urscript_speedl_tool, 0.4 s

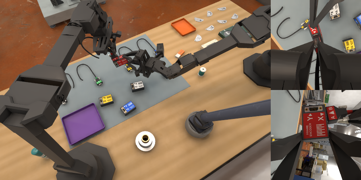R -66 541 482, -84 15 53, -21 -98 -5, 39. L -112 481 472, 17 98 11, -11 13 -99, 5. Camera 678, -4 86 51, 100 5 0

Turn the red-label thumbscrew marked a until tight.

speedl(in_tool([0.001, 0.000, -0.001, 0.00, 0.00, 0.01]), a=5) # right
rq_move(142) # right
speedl(in_tool([0.003, 0.000, 0.000, 0.00, 0.00, -0.47]), a=5) # left
rq_move(177) # left
